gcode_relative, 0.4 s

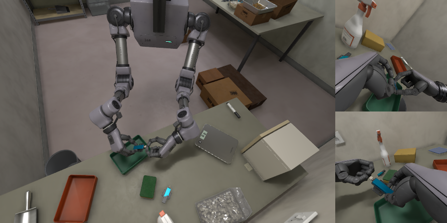R 651 -84 121, -4 73 -69, 100 3 -3, 13, tips 15 31 124, 22 60 124, 5 57 125, -12 43 55, -28 40 50. L 661 -27 161, -17 -94 -30, -98 13 16, 0, tips 15 -38 109, 21 -53 110, 5 -43 74, -11 -40 66, -27 -37 59. Base. Camera 949 31 871, -57 4 -82, -2 100 7

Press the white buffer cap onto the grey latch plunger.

T1 G91 G1 X0.0 Y0.0 Z0.0 A0.0 B0.0 C0.0 S0.0
T2 G91 G1 X-1.3 Y-5.1 Z-4.1
T2 M100 (thumb) 0.7 -1.9 -0.7
T2 M100 (index) 0.6 1.5 -0.7
